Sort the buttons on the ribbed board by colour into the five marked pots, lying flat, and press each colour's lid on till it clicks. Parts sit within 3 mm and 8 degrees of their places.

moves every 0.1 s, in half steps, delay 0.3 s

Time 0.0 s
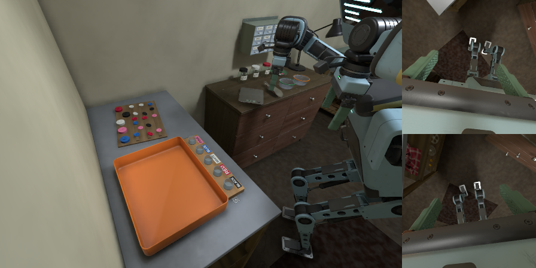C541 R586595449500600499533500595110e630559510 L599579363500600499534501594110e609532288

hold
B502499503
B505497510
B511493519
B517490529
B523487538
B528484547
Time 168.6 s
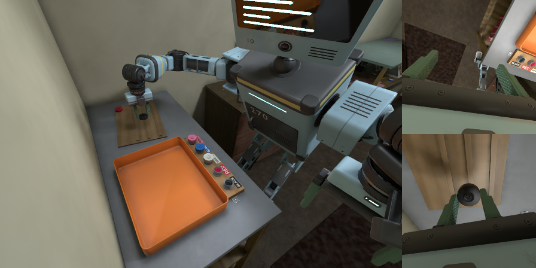C541 R439636434500600500587500549041e471590503 L564586287500600499439501579110e639543298

R582500426
R582500426e480502439
R582502426
R582500426
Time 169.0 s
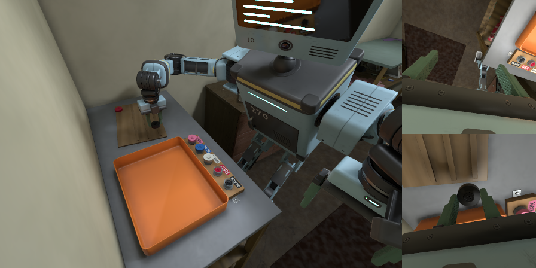C541 R457636419500600500587500549041e467593493 L564586287501600499439501579110e639543298

R582500428
R582500426
R582500426
R582500426
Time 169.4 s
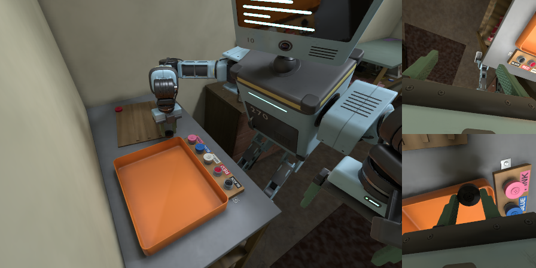C541 R477636401500600500587500549041e463594476 L564586287501600499439501579110e639544298

R580500427e510500400
R582500428e514490402
R582500426e520474402
R582502426e525476405
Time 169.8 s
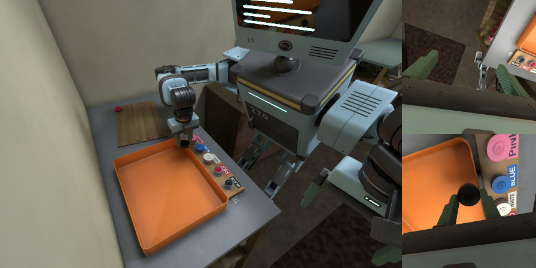C541 R493636387500600501587499549041e464595455 L564586287501600499439501579110e639543298

R582502426e537488402
R582506428e544502404
R577506430e546502415
R571510437498500500500
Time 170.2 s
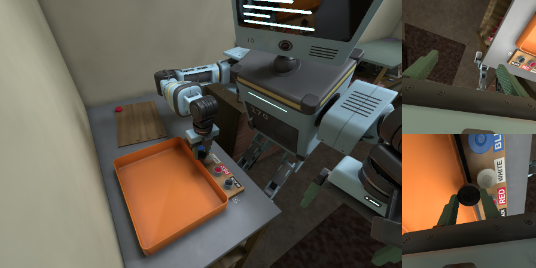C541 R511636371500600501587499549041e470591433 L564586287501600499439501579110e639544298

R558514448
R545518462
R527518476
R513516489
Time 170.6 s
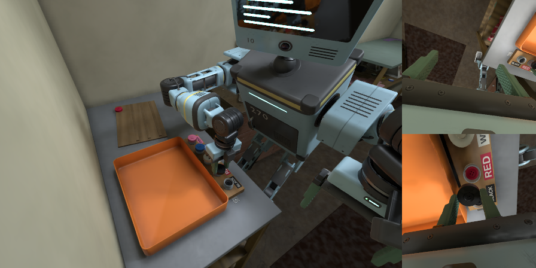C541 R529639356500600501587500549041e480592416 L564586287501600499439501579110e639544298

hold
R500504498
hold
R500500500
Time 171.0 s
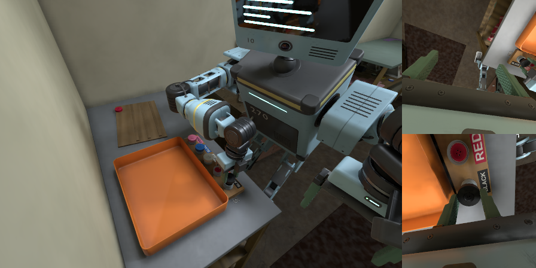C541 R533642353500600500587500549041e483593413 L564586287500600499439501579110e639544298

hold
R500508502
R500516500
R500518500
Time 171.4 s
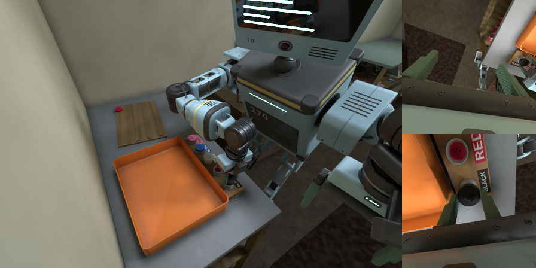C541 R533642353500600500587500549041e483593412 L564586287500600499439501579110e639544298

R500514500
R500512500
R500508500500500500510
R500504500500500500507
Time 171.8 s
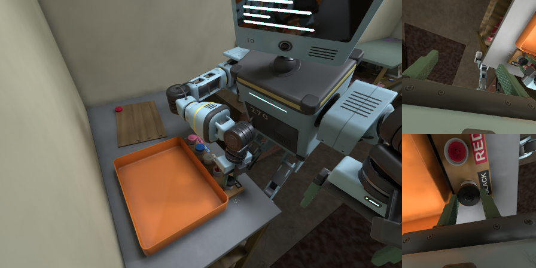C541 R533645353500600500587500549041e483595413 L564586287500600499439501579110e639544298

hold
hold
hold
hold
